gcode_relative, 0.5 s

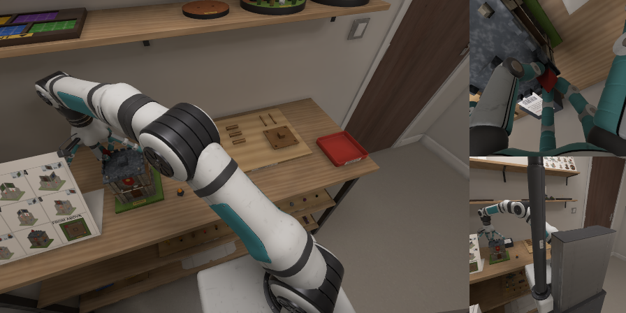R 606 432 176, 9 1 -100, 99 4 9, 22, tips 0 -21 147, 112 -36 130, 10 15 147, -11 15 147, -112 -37 129. Base. Head -18 49. Camera 16 166 716, 62 -20 -76, -30 -95 0

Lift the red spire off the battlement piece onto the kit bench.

G91 G1 X0.8 Y-1.6 Z17.7 A0.0 B0.0 C0.0 S5.9
M100 (thumb) 0.0 5.0 -2.4
M100 (index) -9.5 3.7 8.5
M100 (middle) -2.3 -3.4 -2.5
M100 (ring) 2.3 -4.1 -2.5
M100 (little) 10.4 3.7 8.5
